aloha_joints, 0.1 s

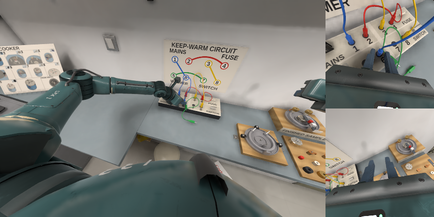R joints 127 72 -122 126 -132 68 -101, 514 -343 1176, 78 -21 -59, -26 -97 -1, 30. L joints 77 35 -100 87 63 -27 22, 596 57 961, 52 -52 -68, -71 -71 0, 26. Torso joints 480. Base. Head 18 47. Camera 105 25 1408, 65 21 -73, 31 -95 0
[1.349, 0.604, -1.741, 1.527, 1.100, -0.467, 0.385, 0.24, 2.214, 1.258, -2.137, 2.202, -2.308, 1.187, -1.769, 0.27, 0.480, 0.000, 0.000, 0.000, 0.314, 0.820]

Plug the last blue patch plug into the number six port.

[1.360, 0.629, -1.738, 1.561, 1.101, -0.480, 0.389, 0.27, 2.214, 1.258, -2.137, 2.203, -2.309, 1.188, -1.768, 0.27, 0.481, 0.000, 0.000, 0.000, 0.311, 0.818]
